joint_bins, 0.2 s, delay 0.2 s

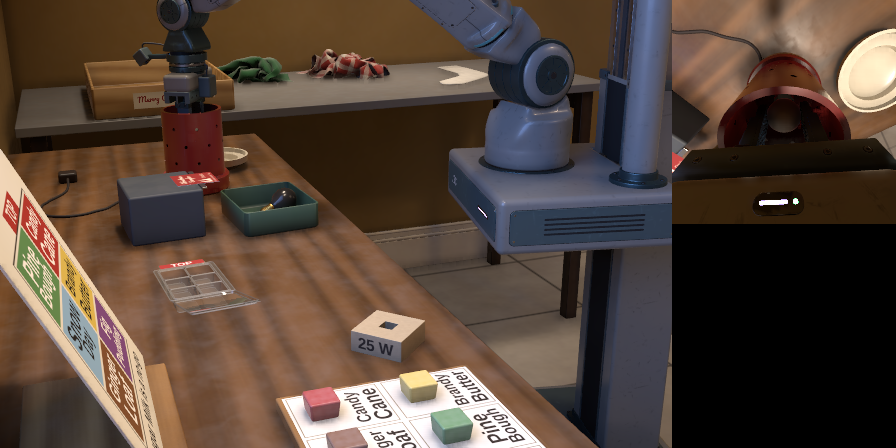R joints -19 47 -44 83 35 64 168, 642 -80 90, 0 0 -100, -33 -95 0, 38. Torso joints 432. Camera 530 1412 421, -9 -94 -32, -99 10 -2

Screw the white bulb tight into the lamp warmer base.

129 128 129 127 128 130 128 117 128
